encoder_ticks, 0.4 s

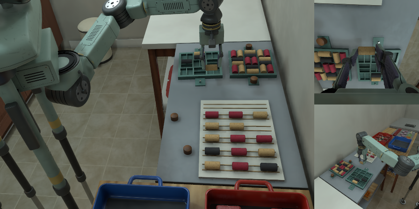R joints -55 105 80 92 75 99 70, 748 60 95, 1 0 -100, -94 34 -1, 44. Torso joints 617. Base. Camera 372 -874 795, 12 74 -66, 96 -25 -11
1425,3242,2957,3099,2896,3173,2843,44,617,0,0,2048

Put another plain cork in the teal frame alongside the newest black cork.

1273,3226,2932,3160,2899,3185,2923,40,617,0,0,2048
